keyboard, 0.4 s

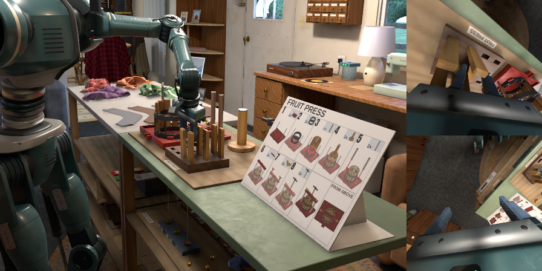R -192 -1 951, 0 100 0, 24 0 97, 110. L -44 412 1421, -1 96 28, -69 -21 69, 34. Base. Camera 519, 0 28 96, 100 -1 0

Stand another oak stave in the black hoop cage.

L> f9 w3
